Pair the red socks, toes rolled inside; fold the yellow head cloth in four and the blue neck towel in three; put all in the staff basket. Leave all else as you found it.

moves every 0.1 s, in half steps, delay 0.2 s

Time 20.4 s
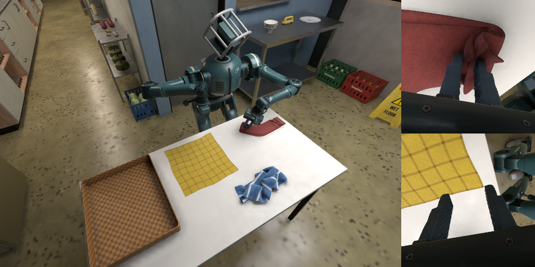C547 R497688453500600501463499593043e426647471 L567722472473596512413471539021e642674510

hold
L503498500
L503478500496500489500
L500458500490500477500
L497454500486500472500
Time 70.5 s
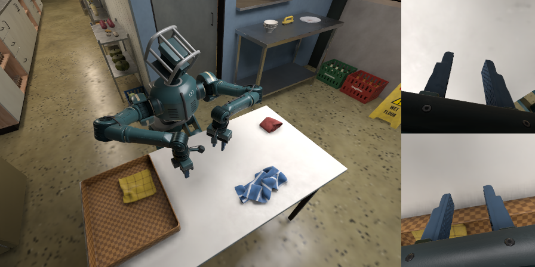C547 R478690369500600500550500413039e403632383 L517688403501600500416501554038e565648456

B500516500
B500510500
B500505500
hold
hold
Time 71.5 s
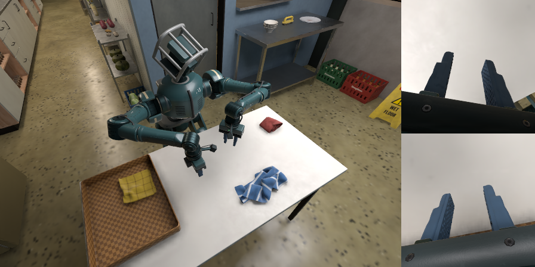C547 R494692370511599504544499410039e414634387 L533689409501600500409501541038e578649465

R583530473512512471500 L558506513500464500500
R589536475510510477500 L558506516500464500500
R590540480508508483500 L558504516500464500500e522500537
R585546487503506490500 L559506515500466500500e519496537
R579546492 L558506513500466500500e519504537
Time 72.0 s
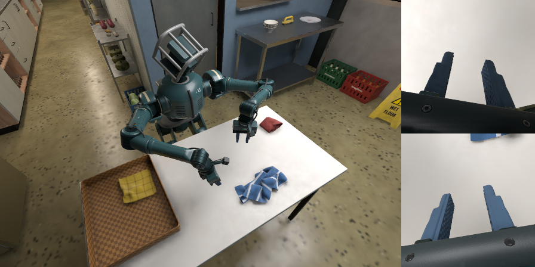C547 R516700364535593513534500406039e424645383 L549691414501600500400501507038e586651476

R564540498 L558506513500464500500e517508533
R545530504 L559506515500464500500
R522516501 L556506515500464500500
R507506500 L556506515500464500500
L555504514500468500500
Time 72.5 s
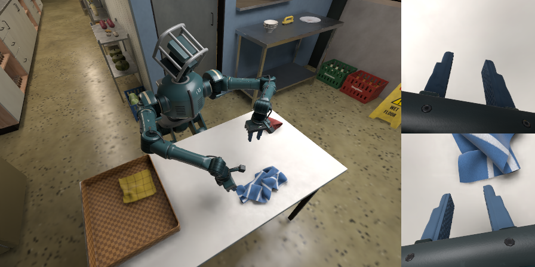C547 R533711363539591513532500405039e442653384 L565692418500600500404500473038e591652486

L546504512500472500500
L527504508500482500500
hold
hold
hold
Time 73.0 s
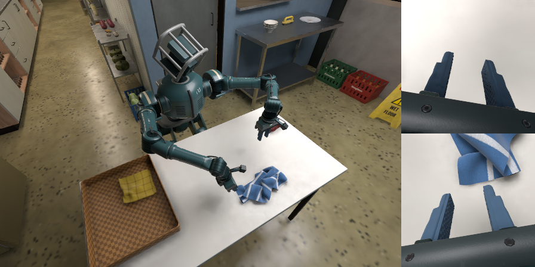C547 R534711363539591513532500405039e443654384 L576693421500600500413500450038e594654492

R525526496
R548552493
R546562499500498500500 L501500498
R530554503
R515532504
hold
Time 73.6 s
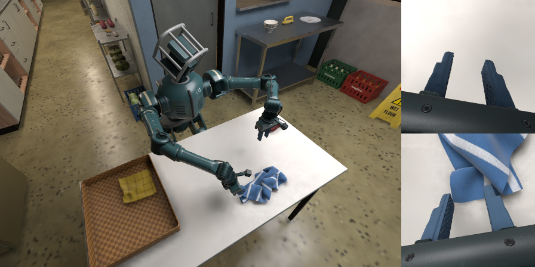C547 R541720362538591514532500405039e452660387 L576693421500600500413500451038e594654492

R500502500500500500497
hold
hold
hold
hold
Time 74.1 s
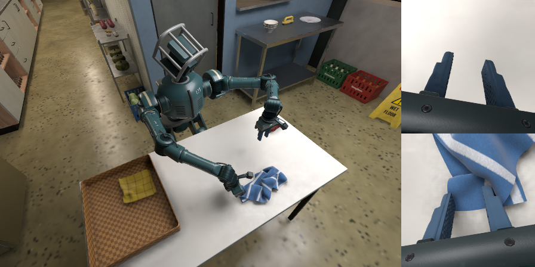C547 R543724363539591513532500405036e455663388 L576693420500600500413500451038e594654492

R500504500
hold
R500506500500500500503
R500508500
R500508500502500501490
R502508497502500501490
R502508494499500502490
R502508494499500502490
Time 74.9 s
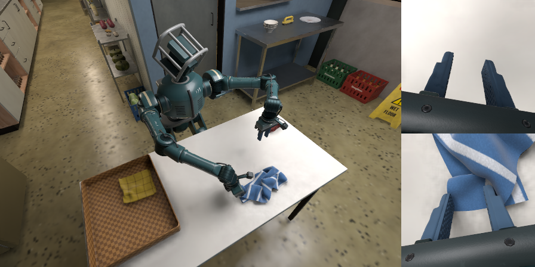C547 R543724362539591514532500405035e455663388 L576693421500600500413500451038e594654492

R502508491500500500490
R502508491500500500490
R502508494500500500490
R501508498502500501495
hold
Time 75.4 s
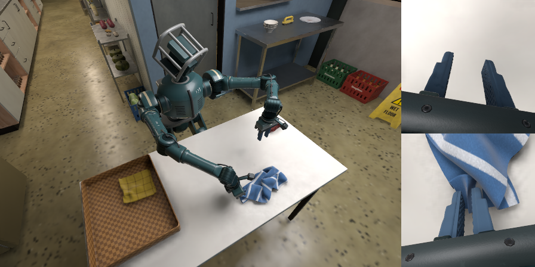C547 R544724360539591513532500405009e457664389 L576693421500600500413500451038e594654492

hold
hold
R476490499 L500512473497496498500
R450474497499500502500 L501522443493492492500
R430468493497498508495 L499526429490490490500e482498454
R422476494496496515500 L497528428489490492500
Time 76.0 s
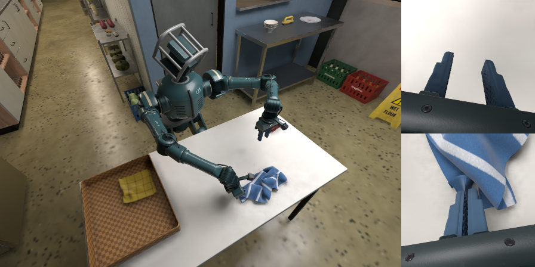C547 R542723360538591514532500405003e455663388 L576694418501600499414500450038e593654491

R423484492495492524500 L500528427489490492500
R426492489493490530500 L499530424487490490500
R425496486490488530500 L498528426486490492500
R420496483490488527500 L499528429486490492500
R417498477489488524500 L499524439488492493500
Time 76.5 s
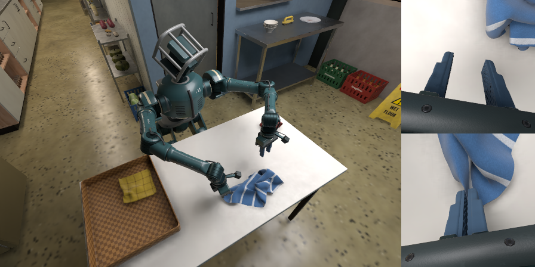C547 R522718358523597510537501407003e442654384 L576702398510599489419502442038e588655477

R420500477490488520500 L501518453491494496500
R433500479492488514500 L502510474
R446500482494490511500
R470498490 L500500500498500499500
L500500500
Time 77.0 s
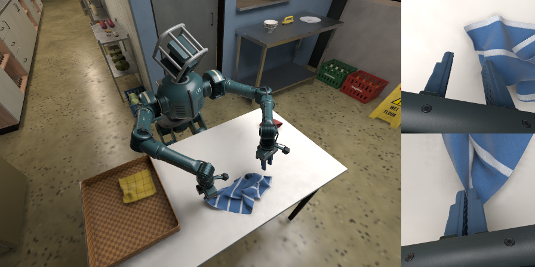C547 R500717352502600501547500412003e432649383 L576707384515597482423500436038e582658468

hold
hold
hold
hold
L499506494500514500500
L500514487500528500500
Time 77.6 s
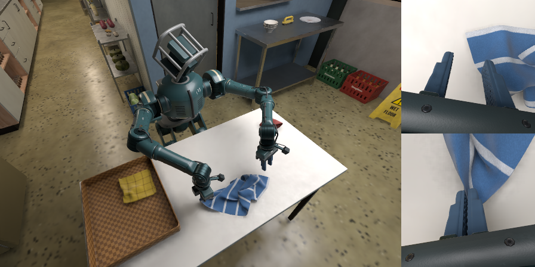C547 R497717350500600500549500413003e430648383 L576707384515597481423500436038e582659468

L500524483500532500500
L500530483500532500500e496510495
L501546478500526500500
L505560476498518499500
L506562482498510499500
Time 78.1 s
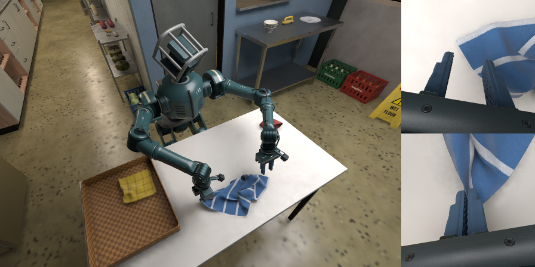C547 R497717350500600500549500413003e430648383 L576713380510597478409500458038e582661467

L504548488
L502526494
L501508498500500500500
L502504501500500500497
L500504500500500500508
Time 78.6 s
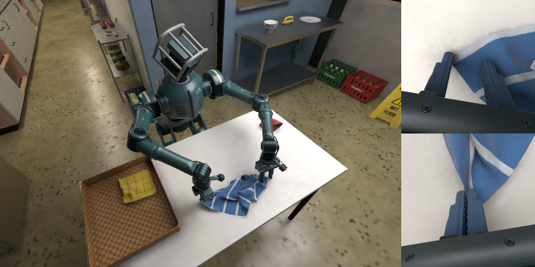C547 R497717350500600500549500413003e430648383 L577725376509597477407500464038e579668463

hold
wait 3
L500506503
hold
L499508502503500500490
L496508499503500500490
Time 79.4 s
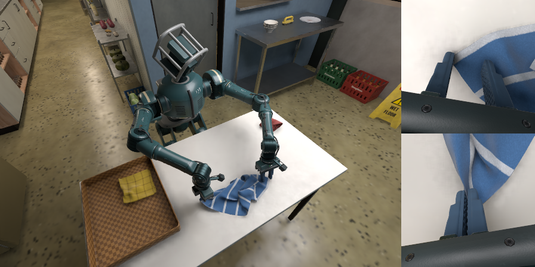C547 R497717350500600500549500413003e430648383 L577725376509597476407500464036e579668464

L491508498500500500490
L493508500500500500490
L490508497503500500490
L490508497503498500492
L490508497500500500493
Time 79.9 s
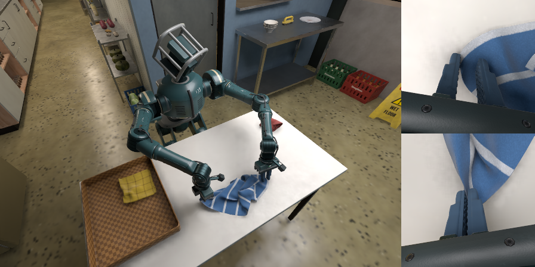C547 R497717350500600500549500413003e430648383 L575725375508597476407499464017e579668463

hold
L499508502503500500495
hold
hold
L499508502500500500500
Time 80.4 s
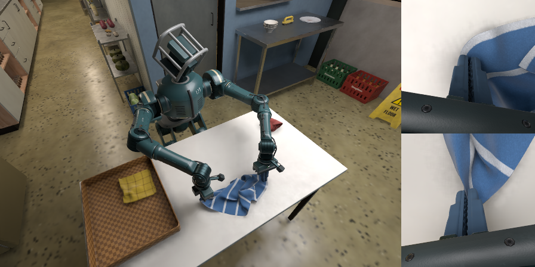C547 R497717350500600500549500413003e430648383 L574725375509597477407500464002e578668462

hold
hold
R496474505498500499500 L506478519502498501500
R493448510 L509448537503496502500
R490432513497500498500 L513424545503496502500
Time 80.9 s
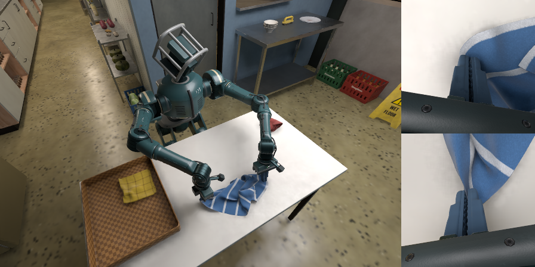C547 R497717350500600500549500413003e430648383 L573725375509597476407500464002e578668462

R489430514497500498500 L514422548503496502500
R489430514497500498500 L514424551503494502500
R488432516496500499500 L515424554503494502500e523460540
R488434516496500499500 L516424555504496501500
R489436514497500498500 L519424554506496502500
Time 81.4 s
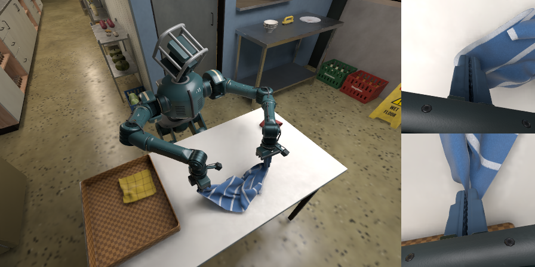C547 R494700354502600497549496413003e424639385 L577707387508597479408499460002e586660472

R490436513497500498500e482466517 L519426554505494504500
R490436513495498496500 L519426554503494502500
R489436514494498498500 L521428556504494501500
R488438513496500499500 L521428556506494502500
R488440513497500498500 L519430557505494504500e505468536
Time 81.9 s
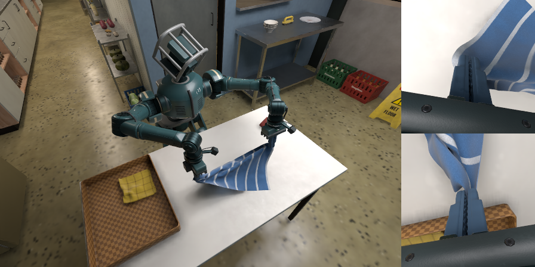C547 R491681358505600492549491413003e418630389 L582686402508598483410499456002e590651484

R487442518495500496500 L517432560503494502500
R484454525 L510448563503496500500
R482478527497500498500 L501472558503496500500e508484549
R493526510497500498500 L504522528500498500500e508496536
R507568488494500498500 L510566493497500498500
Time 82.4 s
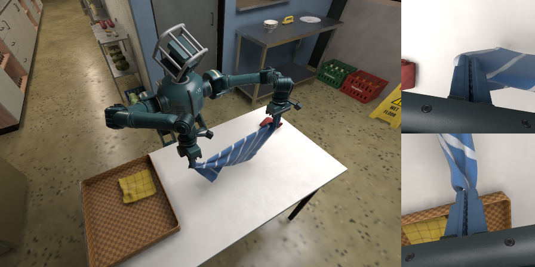C547 R487666363507599488549486414003e413624393 L586668419508599486413500451002e592644494

R518586466492500497500 L521586466494500495500
R522582454489500494500 L527582455489500494500
R525576451488500493500 L529576452488500493500
R529576449488500493500e522526484 L530576450488500493500
R530576447489500494500 L530576447490500493500
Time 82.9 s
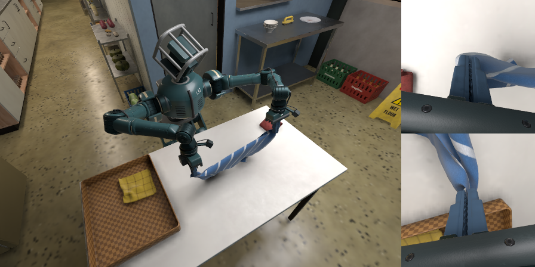C547 R489681358510598482548479415003e411630389 L590683417510598482413500451002e594649498

R527574448489500494500 L530574447490500493500
R528574446489500494500 L530574447491500496500
R529572444491500496500 L530574447491500496500
R529570444491500496500 L533570447492498494500
R528566443491500496500 L531566446492500494500
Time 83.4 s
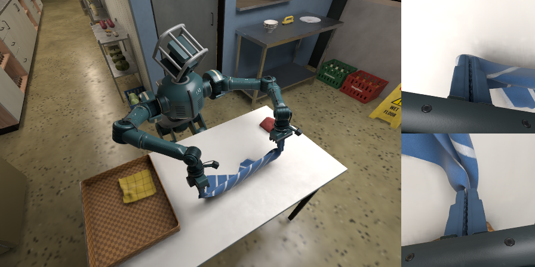C547 R497702344516595473547469417003e419639385 L598703403515595473413500451002e594658492

R525556451491500496500 L526556452492500494500
R519542462492500497500 L522542464494500495500
R510522477 L513522480
hold
hold
